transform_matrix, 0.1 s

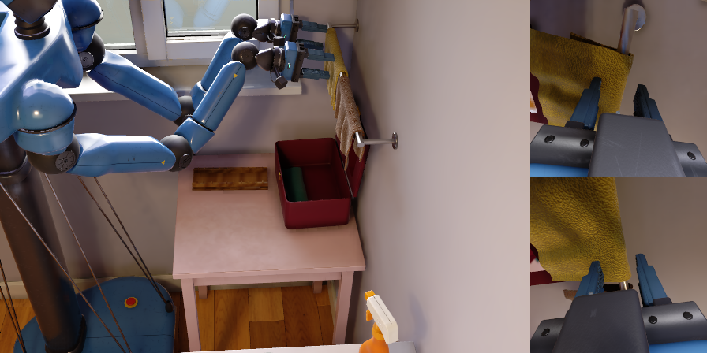R 737 152 508, 98 1 -17, 17 0 98, 45. L 737 307 508, 99 0 -17, 17 0 99, 45. Base. Camera 495 -1392 1468, 4 75 -66, 100 -5 0
right matrix: -0.008 0.174 0.985 0.737 1.000 0.000 0.008 0.152 0.002 0.985 -0.174 0.508; gripper: 0.045
left matrix: 0.005 0.168 0.986 0.737 1.000 -0.001 -0.005 0.307 0.001 0.986 -0.168 0.508; gripper: 0.045
base: 0.000 0.000 0.000

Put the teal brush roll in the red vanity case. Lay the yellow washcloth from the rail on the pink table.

right matrix: -0.008 0.193 0.981 0.749 1.000 0.003 0.008 0.151 -0.001 0.981 -0.193 0.506; gripper: 0.040
left matrix: 0.005 0.187 0.982 0.749 1.000 0.002 -0.005 0.307 -0.003 0.982 -0.187 0.507; gripper: 0.039
